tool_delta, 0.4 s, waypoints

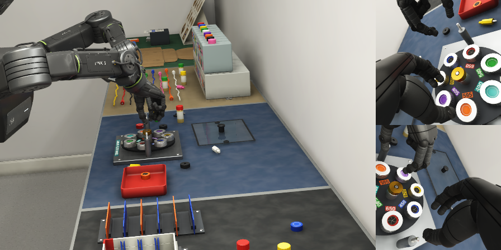R -137 488 1674, 0 100 0, 72 0 69, 30, tips 13 18 104, 20 61 106, 6 61 105, -9 34 56, -18 33 50. L -161 514 1801, 0 100 0, -68 0 73, 40, tips 13 -13 105, 20 -66 105, 5 -66 105, -8 -34 55, -18 -33 50. Base. Camera 604, -2 29 96, 100 7 0

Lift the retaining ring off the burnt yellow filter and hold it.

R497500502500501501499t499500500i500500500r500500500l500500499 L483430525500500457499t500500500i500499500m500500500r500501500l500500499 B500500500
